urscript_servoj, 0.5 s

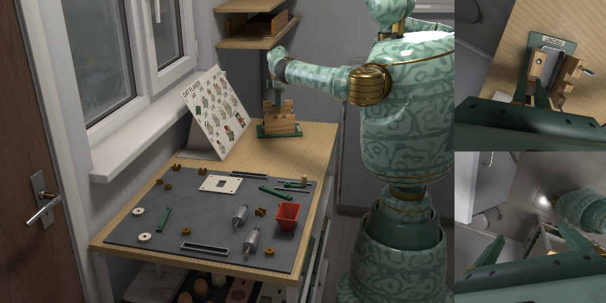R joints 115 101 -88 124 -131 133 -84, 324 -464 209, 1 0 -100, -86 50 0, 110. L joints 100 -4 -96 50 125 -103 126, 588 -26 108, 0 0 -100, -65 76 0, 16. Torso joints 265. Base. Camera -472 1500 772, 60 -67 -43, -76 -65 -5
servoj([2.0136, 1.7564, -1.5295, 2.1717, -2.2906, 2.3136, -1.4600]) # right
rq_move(0) # right
servoj([1.7511, -0.0745, -1.6747, 0.8721, 2.1898, -1.7952, 2.2065]) # left
rq_move(219) # left
set_torso([0.265])
set_base([0.000, 0.000, 0.0000])

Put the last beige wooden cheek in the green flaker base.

servoj([1.6915, -0.0753, -1.6888, 0.8687, 2.1138, -1.7257, 2.1782]) # left
rq_move(182) # left
